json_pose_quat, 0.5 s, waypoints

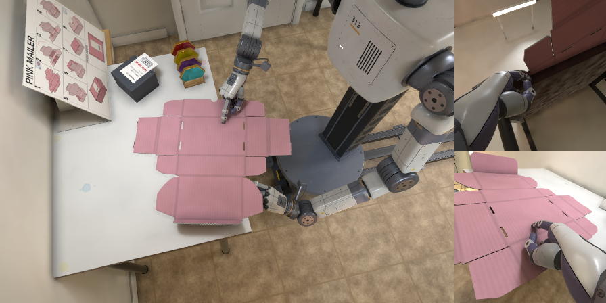R 416 -161 791, 2 39 -92, 98 16 9, 0, tips 32 78 94, 31 122 115, 6 40 64, -10 38 58, -22 37 55. L 527 102 722, 71 -65 -25, -19 16 -97, 0, tips 33 -78 95, 29 -110 122, 5 -40 64, -10 -37 59, -22 -38 54. Camera 717 344 1761, -18 -36 -92, -87 49 -2
{"right": {"position": [0.416, -0.161, 0.791], "rotation": [0.120, -0.627, -0.753, -0.159], "gripper": 0.000, "thumb": [0.032, 0.078, 0.094], "index": [0.031, 0.122, 0.115], "middle": [0.006, 0.040, 0.064], "ring": [-0.010, 0.038, 0.058], "little": [-0.022, 0.037, 0.055]}, "left": {"position": [0.527, 0.102, 0.722], "rotation": [0.246, -0.319, 0.723, -0.562], "gripper": 0.000, "thumb": [0.033, -0.078, 0.095], "index": [0.029, -0.110, 0.122], "middle": [0.005, -0.040, 0.064], "ring": [-0.010, -0.037, 0.059], "little": [-0.022, -0.038, 0.054]}}

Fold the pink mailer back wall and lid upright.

{"right": {"position": [0.409, -0.161, 0.776], "rotation": [0.139, -0.632, -0.752, -0.126], "thumb": [0.033, 0.079, 0.095], "index": [0.022, 0.082, 0.126], "middle": [0.006, 0.040, 0.065]}, "left": {"position": [0.531, 0.089, 0.792], "rotation": [0.213, -0.326, 0.766, -0.512], "index": [0.029, -0.110, 0.121], "ring": [-0.010, -0.038, 0.059], "little": [-0.022, -0.037, 0.054]}}
